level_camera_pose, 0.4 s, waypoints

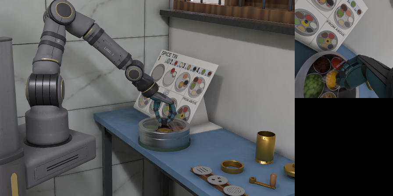R 67 497 1514, 2 100 1, 99 -2 13, 16, tips 13 25 104, 19 53 105, 5 54 105. Base. Camera 1384, 0 27 96, 100 -1 0
R517624628502600501599498513016t500500500i500500500m500500500 B500500500

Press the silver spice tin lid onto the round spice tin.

R517628628502600501599497513001t502522492i499489496m500489495
